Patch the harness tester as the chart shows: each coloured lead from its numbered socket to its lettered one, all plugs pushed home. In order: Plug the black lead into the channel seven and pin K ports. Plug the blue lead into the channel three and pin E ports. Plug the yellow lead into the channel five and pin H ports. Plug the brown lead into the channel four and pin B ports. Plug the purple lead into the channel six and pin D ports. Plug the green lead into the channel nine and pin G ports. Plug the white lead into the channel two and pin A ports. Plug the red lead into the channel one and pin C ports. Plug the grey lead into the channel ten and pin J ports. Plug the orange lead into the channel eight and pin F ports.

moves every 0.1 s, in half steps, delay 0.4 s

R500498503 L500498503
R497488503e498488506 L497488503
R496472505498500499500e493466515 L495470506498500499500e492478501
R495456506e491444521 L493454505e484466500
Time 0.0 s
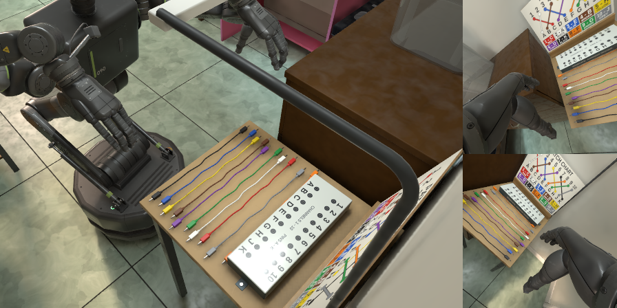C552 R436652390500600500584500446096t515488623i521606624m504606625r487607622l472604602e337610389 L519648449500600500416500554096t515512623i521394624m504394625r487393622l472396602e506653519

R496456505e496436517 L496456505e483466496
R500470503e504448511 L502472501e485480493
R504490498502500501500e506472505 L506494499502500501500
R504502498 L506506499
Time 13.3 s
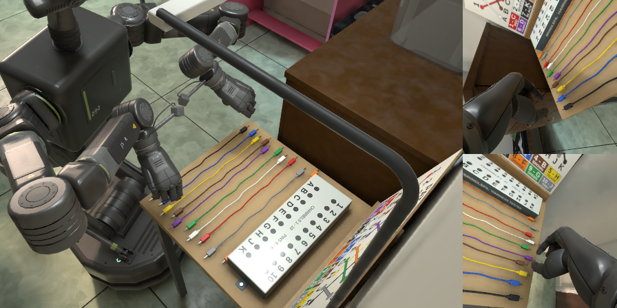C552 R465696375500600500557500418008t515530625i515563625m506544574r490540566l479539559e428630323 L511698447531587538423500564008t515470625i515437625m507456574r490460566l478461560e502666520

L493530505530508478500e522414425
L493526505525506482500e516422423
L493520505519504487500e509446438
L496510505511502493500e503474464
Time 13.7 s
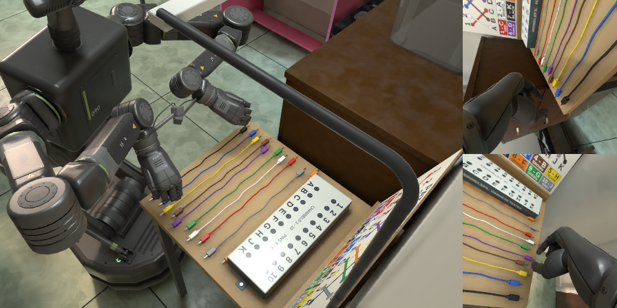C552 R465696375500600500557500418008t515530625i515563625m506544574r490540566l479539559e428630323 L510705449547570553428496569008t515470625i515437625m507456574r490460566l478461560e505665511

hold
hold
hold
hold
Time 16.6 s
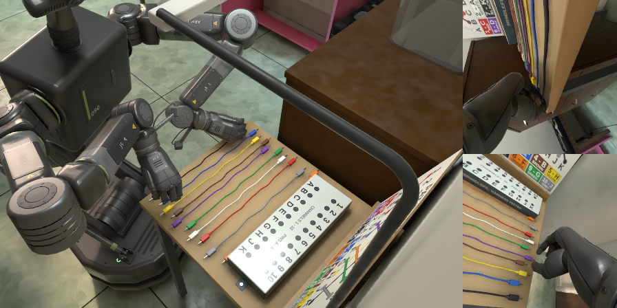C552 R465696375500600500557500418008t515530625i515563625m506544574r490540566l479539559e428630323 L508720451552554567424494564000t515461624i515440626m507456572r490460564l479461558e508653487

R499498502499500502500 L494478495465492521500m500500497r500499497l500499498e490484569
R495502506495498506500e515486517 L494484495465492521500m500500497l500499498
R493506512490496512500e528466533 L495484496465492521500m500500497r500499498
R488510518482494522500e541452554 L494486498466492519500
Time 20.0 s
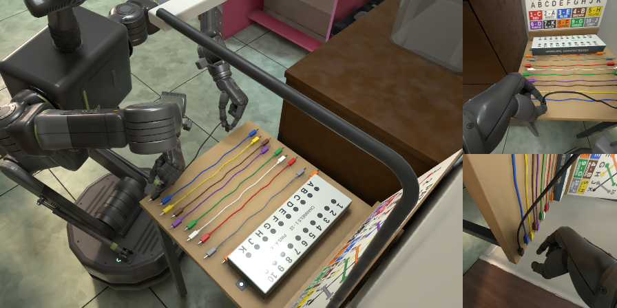C552 R450710391438554443570507429008t515530625i515563625m506544574r490540566l479539559e462634374 L499706443478585452409500542000t515463625i516440626m507455563r490457556l478459551e479654554

R497532497500498500500e504536498
R492518504500496500500
R488508508501494498500
R488508508501494498500
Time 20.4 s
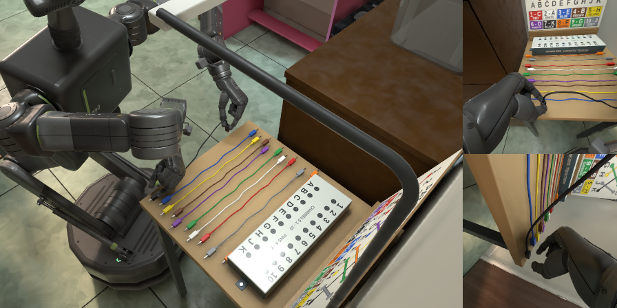C552 R450716390437553443570507429008t515530625i515563625m506544574r490540566l479539559e462638374 L499706443478585452409500542000t515463625i516440626m507455563r490457556l478459551e479654554

R493508505500494500500
R496506502i500502500
hold
hold
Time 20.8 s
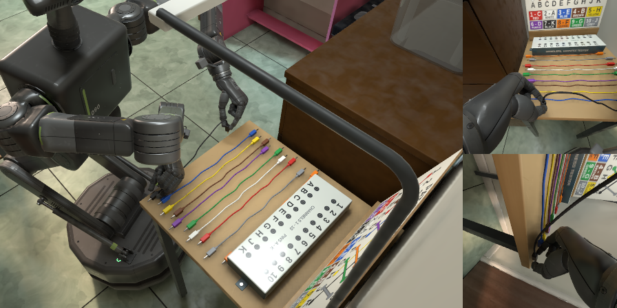C552 R449719391439554441572507431008t515530625i515562625m506544574r490540566l479539559e463644374 L499706443478585452409500542000t515463625i516440626m507455563r490457556l478459551e479654554

hold
Rt500504500i500499501
R498500499503502500500t500506500i500497501
Rt500506500i500496500
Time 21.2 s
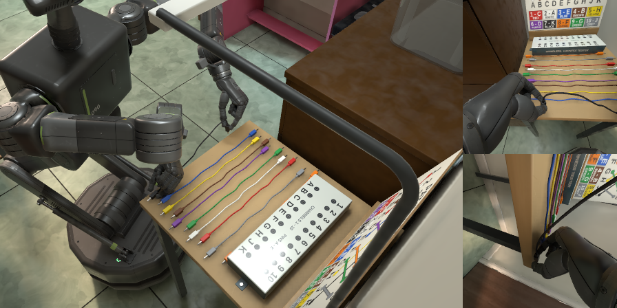C552 R448720392440553440574506433008t515530625i515563625m506544574r490540566l479539559e463645376 L499706443478585452409500542000t515463625i516440626m507455563r490457556l478459551e479654554

Rt500506500i501493500
Rt500505500i501493500
Rt500504498i501494498
Rt501511496i502488495m500500498r500501498l500501499
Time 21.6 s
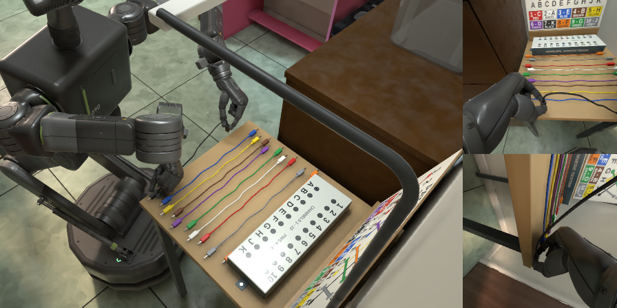C552 R449720392440553440573507432004t515534625i515562626m506544574r490540566l479539559e463644376 L499706443478585452409500542000t515463625i516440626m507455563r490457556l478459551e479654554

R496500499t502518492i503481491m500500497r500500497l500500497
R496490502507500495500t503519492i504479491m500500497r500500497
R497478503512500489500m500500497r500500497l501500497e495486478 L500496497
R501462498518502481500t502516494i503483493m500500497r500500497e489476450 L501492486500498500500
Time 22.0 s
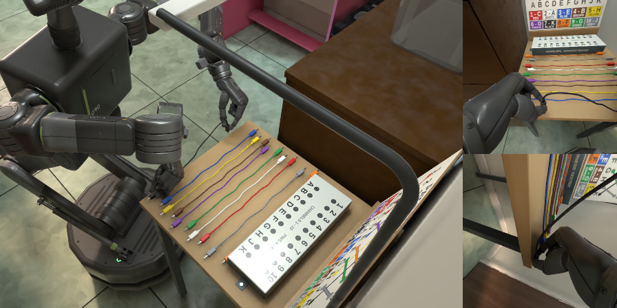C552 R449720392440554441573507432000t515537625i515560627m506544574r490540566l479539559e463644375 L499706443478585452409500542000t515463625i516440626m507455563r490457556l478459551e479654554

R509456489523506475500t501510497i501488496m500500497r500500497l501501498e481470438 L506490471501496498500
R520456472522510469500t501508498i501490497m500500497r500500497l500500498e473450429 L512484450501492498500
R530460457518512468500t502510497i502488496m500500497l500500498e466442431 L516478436500490500500t503490497
R536464449517514467500t502509497i502490497m500500497r500501497l500500498e460448429 L517476429500488500500
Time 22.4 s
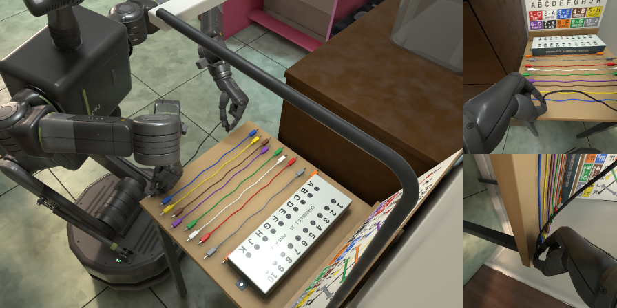C552 R449718392443560443574507433000t515538624i517559626m506544570r490540562l479539556e463643373 L499706443478585452409500542000t515463625i516440626m507455563r490457556l478459551e479654554

R537466448517516467500m500500497l500501498e453452428 L520474428500488500500
R534466448515516469500m500500497e450462428 L520474428501488498500
R533464447515516469500t501509497m500501498r500501499l500501499 L520474428500488497500
R533468447517516467500 L517478429500488500500
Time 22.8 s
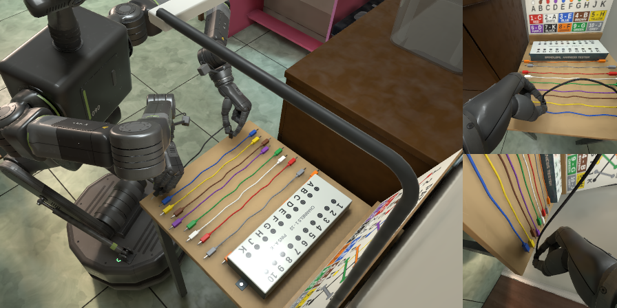C552 R454710387454578457570501428000t515537624i516559626m506544567r490540559l479540553e458634359 L502703432480585451407500537000t516463625i516441626m507455563r490457556l478459551e488654545

R537466445515516466500 L520474428500488500500e537486417
R534468448517514467500i501490497m500500499r499501499l500501499 L518474430500488500500e531484417
R534466448517514467500 L520474428500488497500t500490497e526486418
R534466448515516466500 L518476430498488499500e520488418
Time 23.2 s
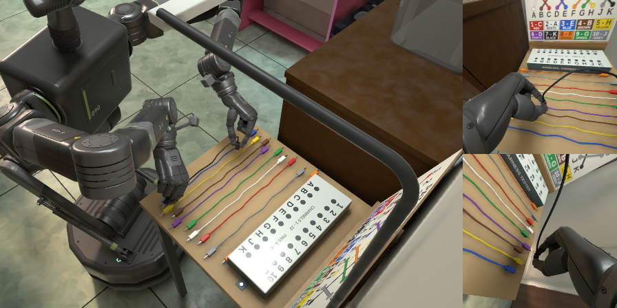C552 R462704377470591472560495420000t515537624i516559626m506545563r490541557l478541551e447626345 L507698417485585450404500529000t516463625i516441626m507455563r490457556l478459551e499653529

R536468447515516466500 L520476428500486500500
R534470448517514467500 L520476431500486500500
R534468448517514467500 L520474428500488497500
R533468450515516466500 L518474430500488497500
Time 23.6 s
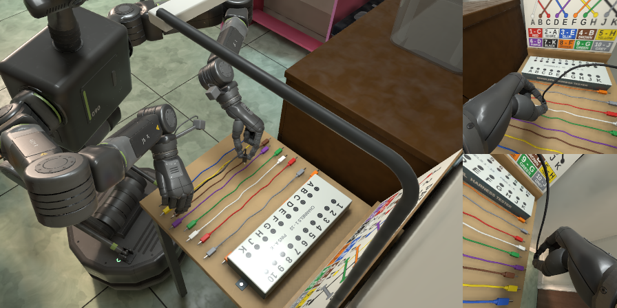C552 R471698366490598485550492414000t515537624i516559626m506545562r490542556l478542551e434623331 L512693402489585449402500521000t516463625i516441626m507455563r490457556l478459551e505650512

R533470450515516466500e446512469 L518476430500488500500
R535470451517516467500 L520474431500488500500
R535470451517516467500 L520474431500488500500e491484423
R535468451515516466500 L520474431498488499500e486482422
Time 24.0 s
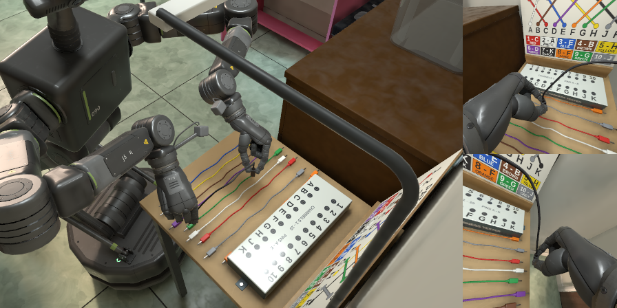C552 R479692356512599496538492408000t515537624i516559626m506545562r490542556l478542551e421624321 L516689387494585448401500512000t516463625i516440626m507455563r490457556l478459551e508648496

R533470452514514467500 L521476432498488499500t501488496i502513496
R526478462513512474500 L529484433498490499500t501486495i502515495
R519482474510508482500 L540492432498492499500t502484494i503517494
R512488489504504488500 L554508433t502482493i503519493
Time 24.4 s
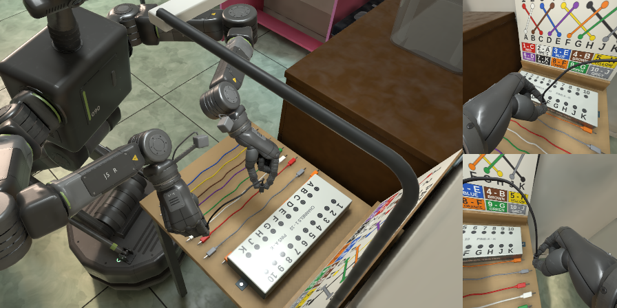C552 R488686345535593505525495403000t515537624i516559626m506545562r490542556l478542551e410627315 L521684373498586448400500504000t516463625i516440626m507455563r490457556l478459551e507645479

R504494498 L563524438t502480493i504521492e474518430
L552548455t502480492i504521491
L534564471
L517568485i502522491
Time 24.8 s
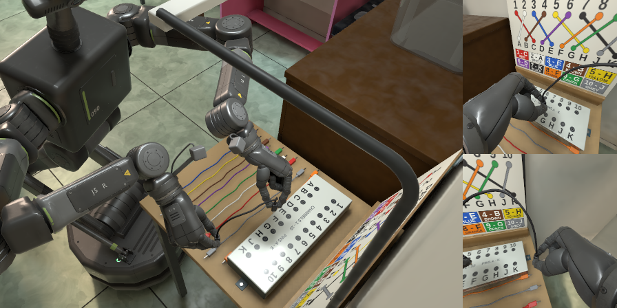C552 R493682338550586509518500402000t515537624i516559626m506545562r490542556l478542551e403630311 L528682358501585448400500497000t516462624i516441626m507455563r490457556l478459551e503644464

L509562495
L503544500t503483494i501518493l500499500
L502530501t503489497i501513496
Lt503491497i501511496
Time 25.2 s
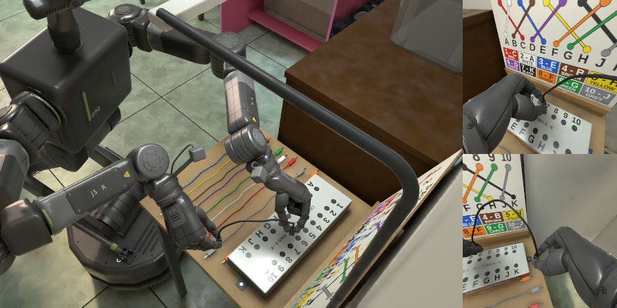C552 R494682337552585509518500402000t515537624i516559626m506545562r490542556l478542551e403631311 L537692349501585448400500497000t515462624i517441626m507455563r490457556l478459551e499649452

hold
L497496503
Li502510497
hold
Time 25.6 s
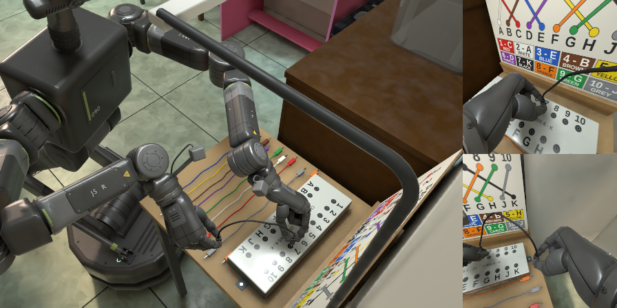C552 R494681338552585509518500402000t515537624i516559626m506545562r490542556l478542551e403631311 L538701348502585448400500497000t515463625i516441626m507455563r490457556l478458551e498656451

hold
hold
R501496506 L501498506
hold
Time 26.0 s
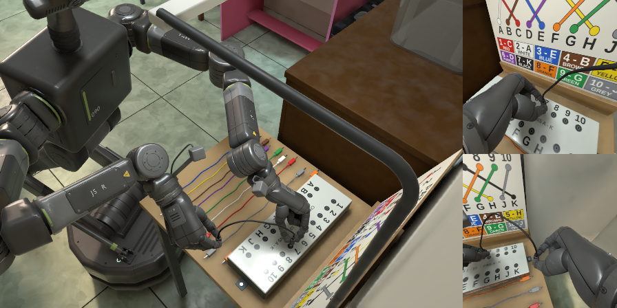C552 R494681338552585509518500402000t515537624i516559626m506545562r490542556l478542551e403631311 L538701348502585448400500497000t516463625i516441626m507455563r490457556l478458551e498656451

hold
hold
L497500503
L497502503
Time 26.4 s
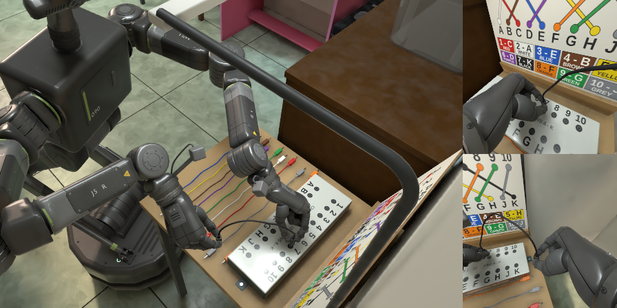C552 R494681338552585509518500402000t515537624i516559626m506545562r490542556l478542551e403631311 L538701348502585448400500497000t516463624i516441626m507455563r490457556l478458551e498656451

L499506504
L499506504
L499508504e498500496
L499508502
L499504502
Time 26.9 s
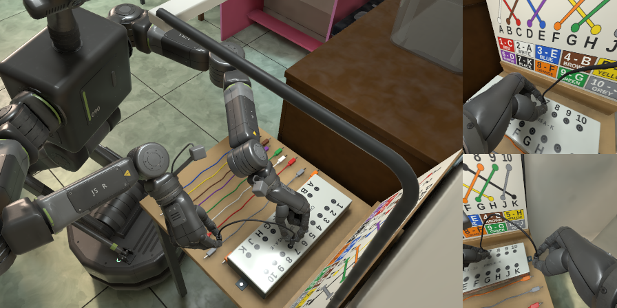C552 R494681338552585509518500402000t515537624i516559626m506545562r490542556l478542551e403631311 L538702348502585448400500497000t516463624i516441626m507455563r490457556l478458551e498656451

hold
Lt501488496i502513495
Lt501486496i502515495
Lt501484495i502517494
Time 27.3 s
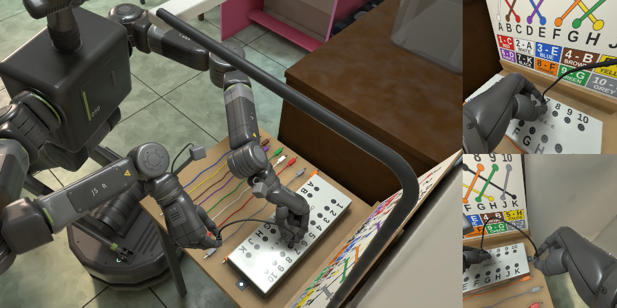C552 R494681338552585509518500402000t515537624i516559626m506545562r490542556l478542551e403631311 L538704348502585448400500497000t516463624i516441626m507455563r490457556l478458551e498656451

L497502503t502477490i503523490
L497508503t503473488i505527487
L497514503i504528487
L499516504i501529486
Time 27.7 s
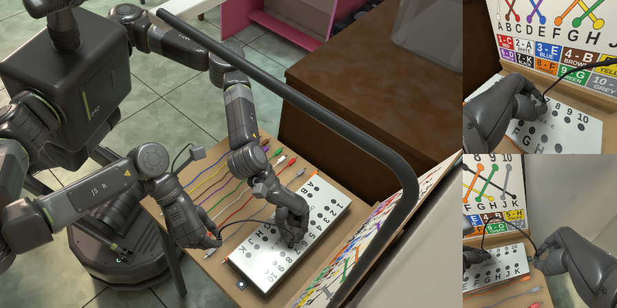C552 R494681338552585509518500402000t515537624i516559626m506545562r490542556l478542551e403631311 L538704348502585448400500497000t516463624i516441626m507455563r490457556l478458551e498657451

L500516503i505528487e495522496
L502518501e494526495
L500520500e494524492
L498522499
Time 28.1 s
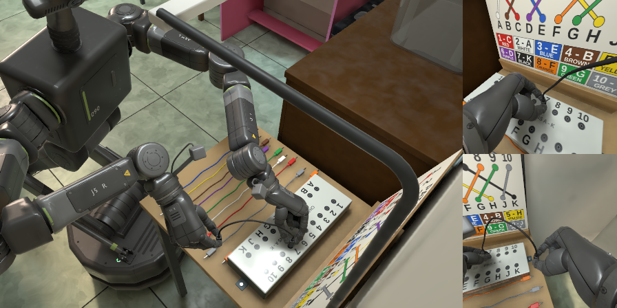C552 R494681338552585509518500402000t515537624i516559626m506545562r490542556l478542551e403631311 L538705348502585448400500497000t515461624i516441626m507455563r490457556l478458551e498657451

L497522500
Rt502509498r500501500 L496516502
L495514503
L497510503
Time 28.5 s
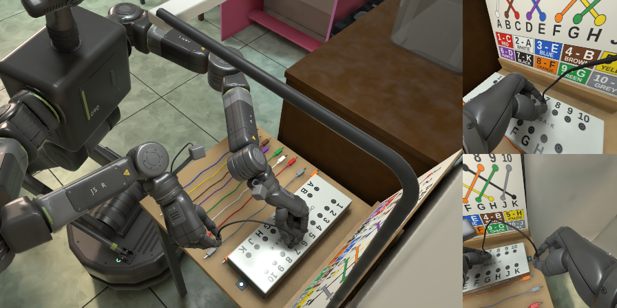C552 R494681338552585509518500402000t515537624i516559626m506545562r490542556l478542551e403631311 L538706348502585447400501497000t517462624i516441626m507455563r490457556l478458551e497660451

L499504504
L500496503
L499494502
hold
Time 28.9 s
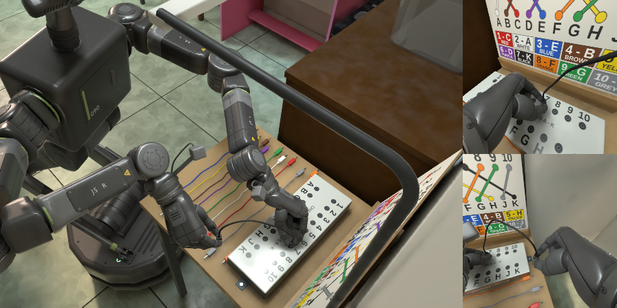C552 R494681338552585509518500402000t516537624i516559626m506545562r490543556l478542551e403631311 L538707348502585447400501497000t517462624i516441626m507455563r490457556l478458551e497661451

hold
L497496503500498500500t501486495i503515495
Lt501500500i500501500
L499496502500498500500t500501500i500499500
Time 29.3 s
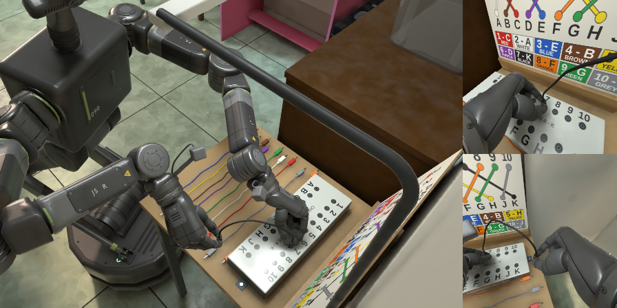C552 R494682338552585509518500402000t516537625i516559626m506545562r490543556l478542551e403631311 L538706348502585448400500497000t516462624i516441626m507455563r490457556l478458551e498661451

Lt500501500i499499500
Lt500501499i499498499
L498494506t501502499i500498499
L494478511500502500500t500506499i500496499m500501504r500501504l501502502
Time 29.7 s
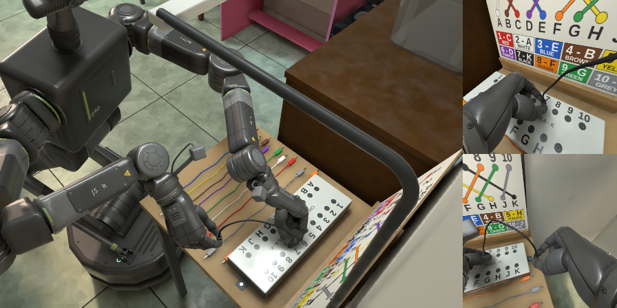C552 R494681338552585509518500402000t516537625i516559626m506545562r490543556l478542551e403631311 L538706348503585448400500496001t516463625i516440626m507455563r490457556l478458551e497661451

L488454518r500501503l500501502
L480426528t499503500m499501508r500502507l500501504
L473410537500502500500t499501501i500501501m499500505r500501504l500501503e521450538
L472416550504504498500m500499504l501502504e522448546
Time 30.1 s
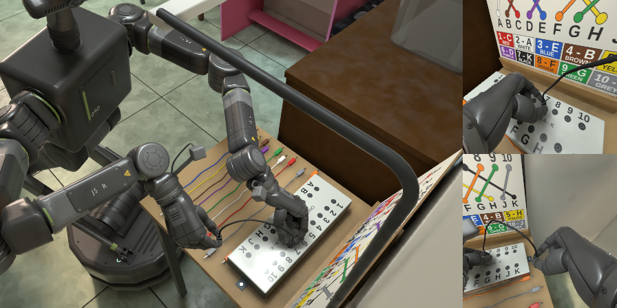C552 R494681338552585509518500402000t516537625i516559626m506545562r490543556l478542551e403631311 L538706349503585448400500496004t516465624i515438625m507455563r490457556l478458551e497660451

R502498504500502500500 L474436564510508498500i500502500m500500502r500500502l501501503e521456556
R518500510500508500500 L479470583519516495500m500500502l501501503e523472570
R537504517500516500500 L480496600525522492500m500500502r500500502e523480583
R559512525499524502500 L483514610528524491500m500500502r500500502l500500502e519486590
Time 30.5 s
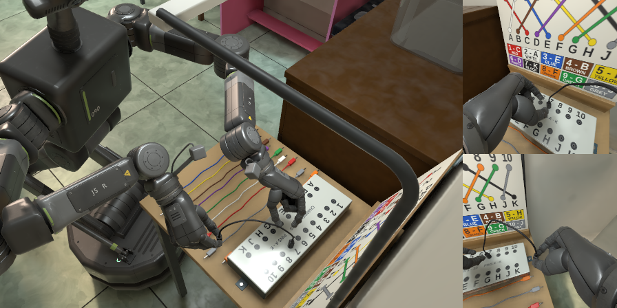C552 R494681338552585509518500402000t516537625i516559626m506545562r490543556l478542551e403631311 L534691354502585448400501497009t515470624i515435626m506456570r490459562l478460555e501654457

R573520528500528500500 L483516613529524493500e513486588
R562542519500522500500 L482516611529526493500e508484589
R537562505500512500500t501510497i502489496 L480518610530526491500m500500501
R518568494t501512496i502487495 L478516609530526491500
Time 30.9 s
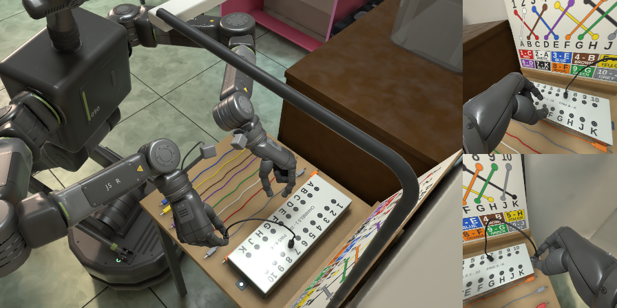C552 R499682340552585505510500401000t516537625i516559626m506545562r490543556l478542551e409630313 L529686372502591459401506509009t515470625i516437625m506456573r490459564l479461559e506647471

R508562494t501510496i502489496e519528505 L477518610530526491500
R503544497t501509497i501490497 L480516610529526490500
R500526500 L480518610530524491500e486490584
R497512500 L480516610529524493500e480490582
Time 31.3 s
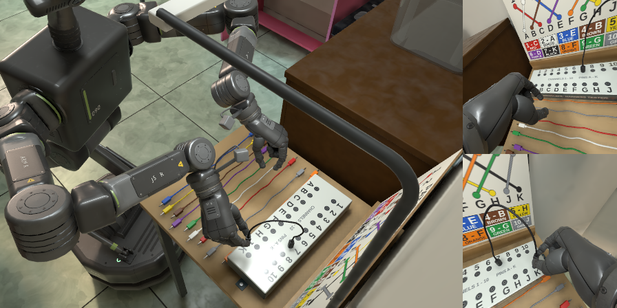C552 R510692342552586498497500400000t516537625i516559626m506545562r490543556l478542551e426632321 L526690395502598478404508527009t515470625i516436625m506456574r490459566l479461560e508644490

L478518609529524493500e475492585
L480518607528526491500e469496586
L481518603528524491500
R499500502500502500500 L483516587523520493500
